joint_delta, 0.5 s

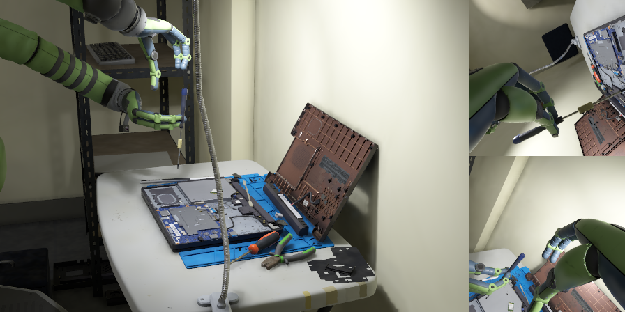R joints 67 -4 51 115 54 37 -96, 573 -307 330, 30 20 -93, 76 54 36, 74, tips 15 -4 144, 23 85 144, 6 85 144. L joints -80 84 -68 115 -18 -90 -27, 611 -217 199, 87 -48 -9, 47 88 -7, 6, tips 15 -30 147, 24 -51 143, 6 -51 143. Torso joints 351. Camera 354 -1687 597, 25 92 -31, 97 -26 0

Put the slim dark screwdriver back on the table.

R508378259626739622252501t500500500i500500500m500500500 L420400548531482732664494t502490499i499505498m500503498
